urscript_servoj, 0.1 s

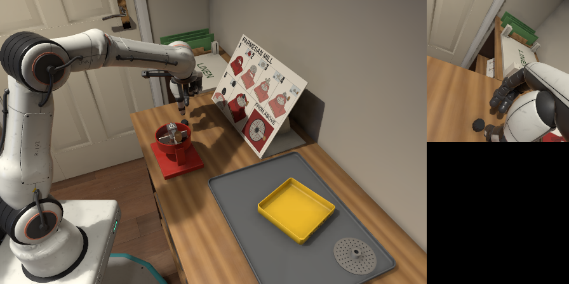R joints -52 19 98 26 46 -77, 364 557 92, -1 0 -100, -4 100 0, 35, tips 21 38 177, 34 94 178, 8 94 178, -14 57 92, -30 55 84. Torso joints 395. Camera 528 -448 786, -4 75 -66, 100 2 -4
servoj([-0.9057, 0.3394, 1.7047, 0.4544, 0.8076, -1.3466])
rq_move(189)
set_thumb([0.021, 0.038, 0.177])
set_index([0.034, 0.094, 0.178])
set_middle([0.008, 0.094, 0.178])
set_ring([-0.014, 0.057, 0.092])
set_little([-0.030, 0.055, 0.084])
set_torso([0.395])

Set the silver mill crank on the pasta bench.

servoj([-0.9460, 0.2399, 1.7080, 0.2503, 0.7667, -0.9348])
set_thumb([0.022, 0.038, 0.177])
set_index([0.034, 0.095, 0.178])
set_ring([-0.014, 0.057, 0.093])
